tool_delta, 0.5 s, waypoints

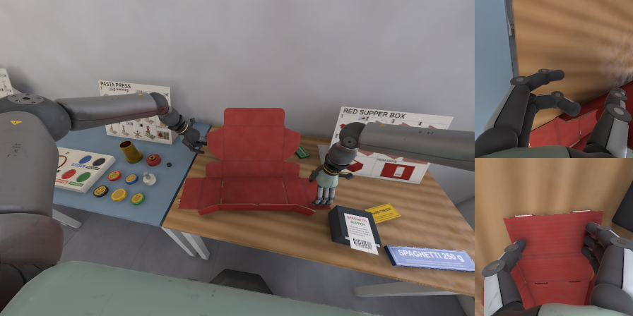R 340 607 356, 0 100 0, 0 0 -100, 97, tips 0 -57 145, 23 58 146, 0 58 146, -23 55 146. L -167 562 570, 42 90 14, 90 -39 -22, 59, tips 0 99 130, 23 6 137, 0 22 97, -23 0 140. Base. Camera 626, 0 74 67, 100 0 0

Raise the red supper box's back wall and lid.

R499503520498500499499t500500500i500499501m500500500r500504501 L476531492477510492499t500500500i500500501m500500500r500501499 B500500500
